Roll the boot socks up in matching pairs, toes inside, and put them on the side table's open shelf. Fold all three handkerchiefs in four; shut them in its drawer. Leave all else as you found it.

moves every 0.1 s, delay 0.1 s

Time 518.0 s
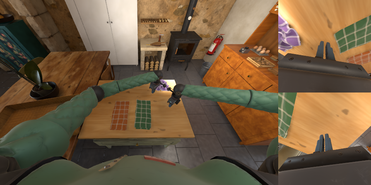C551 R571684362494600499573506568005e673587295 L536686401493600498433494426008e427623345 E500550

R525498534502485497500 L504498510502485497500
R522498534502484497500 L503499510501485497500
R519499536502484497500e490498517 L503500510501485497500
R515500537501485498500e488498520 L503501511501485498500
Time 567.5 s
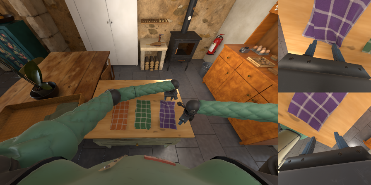C551 R585684325500600500571500570062e686575273 L572697386501600501400501501039e454628342 E500550

L483497499500500498480
L482498499500500498500
L482499499499500498492
L485501498
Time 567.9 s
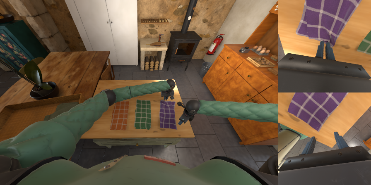C551 R585684325500600500571500570062e686575273 L566697386504600501400504501000e446629342 E500550

L486505499500500499500
L489508499
L490509499
L494510499
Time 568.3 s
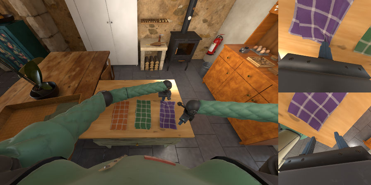C551 R585684325500600500571500570062e686575272 L560700386505600500400505501000e439631340 E500550

L497510499
L499507499
L499504499
hold
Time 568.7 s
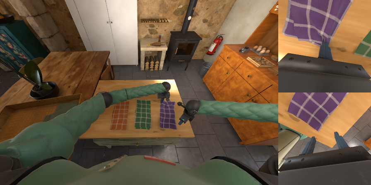C551 R585684325500600500571500570062e686575272 L560704386505600500400505501000e439632339 E500550

L499500499
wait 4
L499499499
L499500499
L500501499
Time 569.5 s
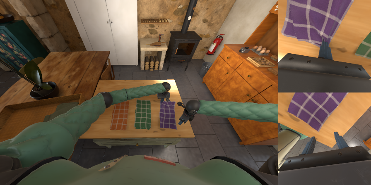C551 R585684325500600500571500570062e686575272 L560705386505600500400505501000e439633339 E500550

L500501499
L500502499
L499502499
L499502499
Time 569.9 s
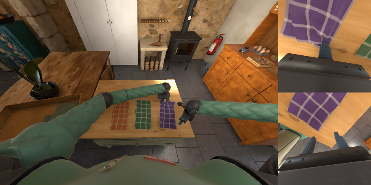C551 R585684325500600500571500570062e686575273 L560706386505600500400505501000e440633339 E500550

L499502499
L500503499
L499498499
hold
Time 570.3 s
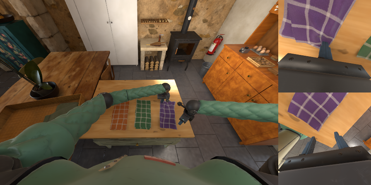C551 R585684325500600500571500570062e686575273 L560707386505600500400505501000e440633339 E500550

hold
hold
hold
hold
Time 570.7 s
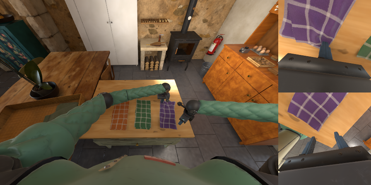C551 R585684325500600500571500570062e686575273 L560707386505600500400505501000e440633339 E500550

hold
L499499499
L500500499500500500510
L502500499
L504500499500500500521
L504500499
L504500499500500500510
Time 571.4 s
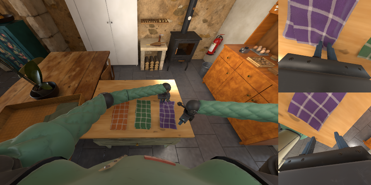C551 R585684325500600500571500570062e686575273 L561707386505600500400505501021e442633339 E500550

L505500499
L505500499500500500511
L506500499
L506500499500500499510
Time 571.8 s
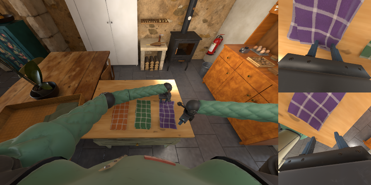C551 R585684325500600500571500570062e686575273 L563707386505600500400505501042e444633339 E500550

L506500498
L505500499500500500511
L505500499
L505500499500500499510
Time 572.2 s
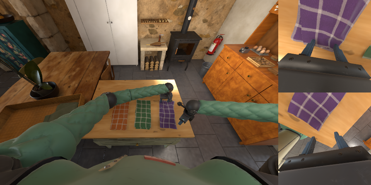C551 R585684325500600500571500570062e686575273 L566707386504600500400504501063e448633339 E500550

L506499498
L505500498500500499510
L506500499
L505500499
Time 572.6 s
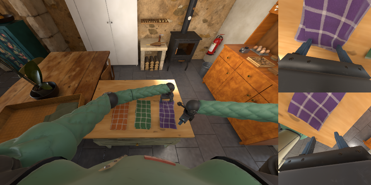C551 R585684325500600500571500570062e686575273 L569706386505600500400505501084e450632339 E500550

hold
hold
L500500499
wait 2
L500500498500500500500
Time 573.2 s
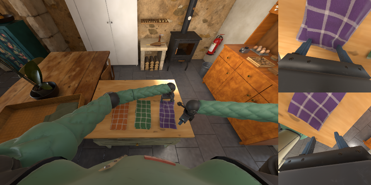C551 R585684325500600500571500570062e686575273 L570706386504600500400504501084e451632339 E500550

L500500498500500502500
L500500499500500503500
L500499499500500502500
L499499499500500501500
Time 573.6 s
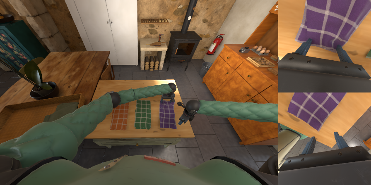C551 R585684325500600500571500570062e686575273 L570707386500600500400500501084e453631339 E500550

L499500499
hold
L499500499500500500505
hold
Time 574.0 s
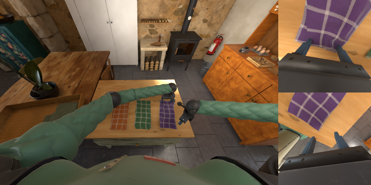C551 R585684325500600500571500570062e686575273 L570707386500600500400500501084e454631339 E500550

L501500499500500500509
L502501499
L502501499500500500504
L501500499
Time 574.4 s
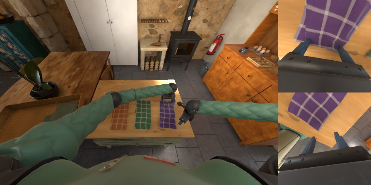C551 R585684325500600500571500570062e686575273 L571707386500600500400500501096e455631339 E500550

L501500499500500500505
L502500499
L502500499500500500504
L502500499
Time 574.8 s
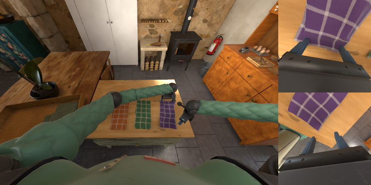C551 R585684325500600500571500570062e686575273 L572707386500600500400500501105e456631339 E500550

L502500499500500500504
L502500498
L502500498
hold
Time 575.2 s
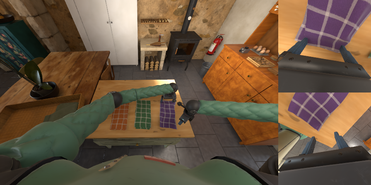C551 R585684325500600500571500570062e686575273 L573707386500600500400500501108e456631339 E500550

L500500499
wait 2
L500496499
R499499500 L499492499500499500500
R500499503500499500500 L498486498500497500500
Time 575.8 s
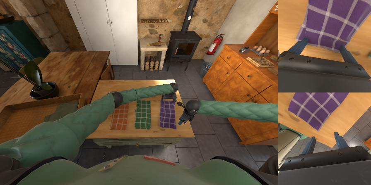C551 R585684325500600500571500570062e686575273 L573706386500600500400500501109e457631339 E500550

R500499505500497500500 L496480496500495500492
R501499507500494500500 L495477493500491499494
R502499510500492500500 L493478491500488500488
R503500512500491500500 L491481490500485500500
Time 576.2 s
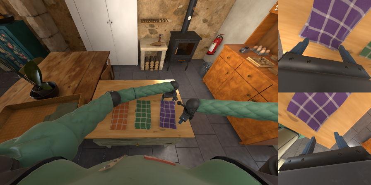C551 R586684328500600500567500575062e685575273 L572699384500600500400500490101e453630340 E500550

R504501513501490500500 L491482490500483500494
R504501513501490500500 L490485489500482500500
R503500512500490500500 L490487488500482500496
R501501512500491500500 L490490487499482500500
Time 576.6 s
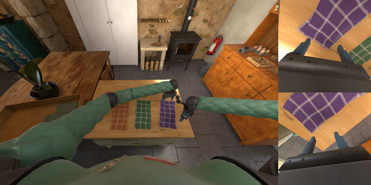C551 R588685334500600500553500585062e685575276 L567691379500600500408500462087e447634338 E500550

R500501511501492500500 L490493486499483500496
R499501511501492501500 L489495486500482500500
R498501510500492501500 L489498486500482499497
R497502509500493500500 L490499485500482499500
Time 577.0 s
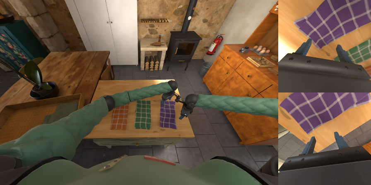C551 R588686339499600500544500590062e684575277 L564690374501600500419501442079e443637335 E500550

R497502509500493500500 L489500485499482500496
R497502509501493500500 L489500486499482500500
R497501509501493501500 L489499486500482499496
R497501509500493501500e495499512 L490499485500483499500
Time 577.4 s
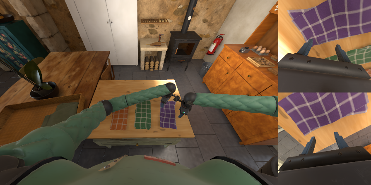C551 R587687344498600501533500594062e683576281 L559690368502600500441501420072e438645329 E500550

R497501509500493500500 L490500485499483500497
R497502509501492500500 L489500486499482500500
R497502508501492500500 L489500486500482500496
R497503508500493500500 L491501486500483499500
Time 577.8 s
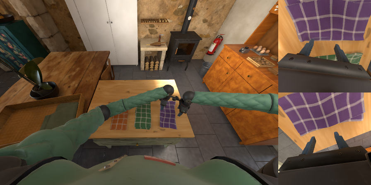C551 R587689348498600501523500597062e681576284 L555690363503600499461500408064e435650324 E500550

R496504509500494501500 L492503486500484499500
R494508508500495501500 L494507488500486500500
R493512506500496500500 L497510489499489500500
R493516504500497500500 L501514493500492500500
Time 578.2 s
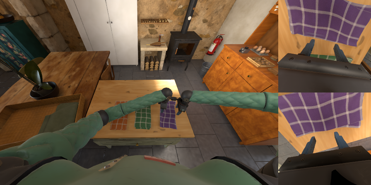C551 R585692352497600500515500599062e680577288 L553693358503600500483500402065e433656317 E500550

R492517502501498500500 L504516496500496500497
R493513501 L505514497
R495508499 L503509498
R497503498500500500500 L501503498
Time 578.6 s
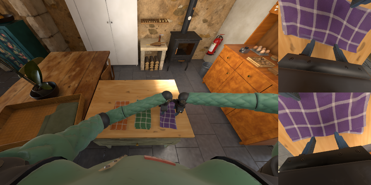C551 R582699353497600501512500599062e676582292 L555700356503600499488500401062e434659313 E500550

hold
hold
hold
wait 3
R499500499 L499500500
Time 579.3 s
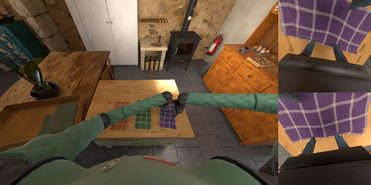C551 R582700353496600501512500599062e676582293 L555700356503600499488500401062e434659313 E500550

R498502499 L499502500
R497506499 L498504500
R497508499 L498506500
R497506499 L498505500
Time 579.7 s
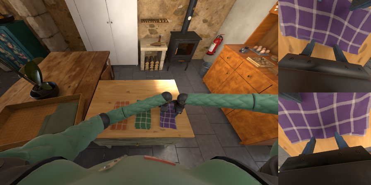C551 R582702353496600501512500599062e675583293 L554702356503600499488500401062e434659313 E500550

R498503498 L499503499
L499500499
hold
hold
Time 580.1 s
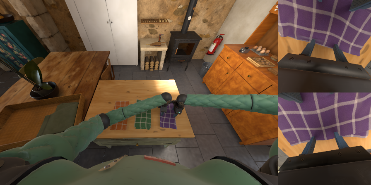C551 R581704352496600501512500599062e675584294 L554704356503600500488500401062e434660313 E500550

R499499499
hold
L499499499
R499499499 L499500499
R499500499 L499500499
R499501499 L499501499
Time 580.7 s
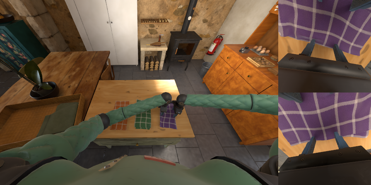C551 R581704352496600501512500599062e675585294 L554704356503600499488500401062e434660313 E500550

R499502499 L499502499
R499502499 L499502499
R499502499 L499502499
R499502499 L499502499
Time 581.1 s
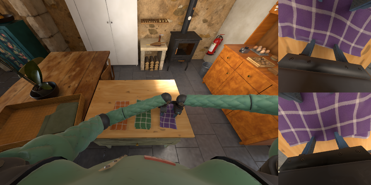C551 R581705352496600501512500599062e674585294 L554705356503600499488500401062e434660312 E500550

R499503499 L499502499
R499503499 L499503499
R499502499 L499503499
R499502499e496501506 L499502500
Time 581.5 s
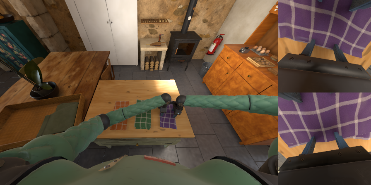C551 R581707352496600501512500599062e674586294 L554707356503600499488500401062e434660312 E500550

R499498499e498501503 L499498499
Re499502501
hold
hold
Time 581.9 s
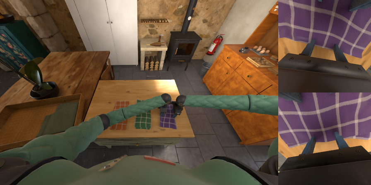C551 R581707353497600501512500599062e674586295 L554707356503600499488500401062e434660312 E500550

hold
R499499499
L499499500
L499500500
R499500500500500500490 L500501499500500500490
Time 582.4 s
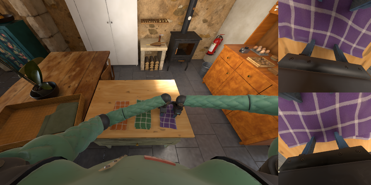C551 R581707353497600501512500599062e674586295 L554707356503600499488500401062e434660312 E500550

R499501500500500500490 L500502499500500500490
L499502499500500500490
hold
hold
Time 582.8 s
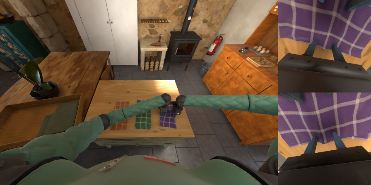C550 R581707353497600501512500599052e674586295 L554707357503600499488500401052e435660312 E500550

L499501499
R499501499500500500492 L499501499500500499493
hold
R499500498500500500492 L499502499
hold
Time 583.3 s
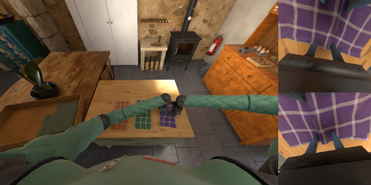C550 R581707353497600500512500599045e674586295 L554707357504600499488500401045e434660312 E500550

R499501499500500500492 L499501499501500500490
L499501499501500500490
L499501499500500500504
hold
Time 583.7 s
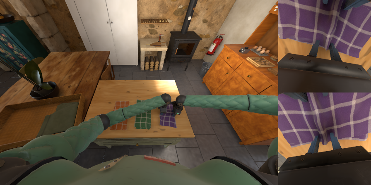C550 R581707353497600500512500599037e674586295 L554707357504600500488500401035e434660312 E500550

R499500498500500500492 L499502499500500500492
L499501499500500500490
L499501499500500500490
R499501499
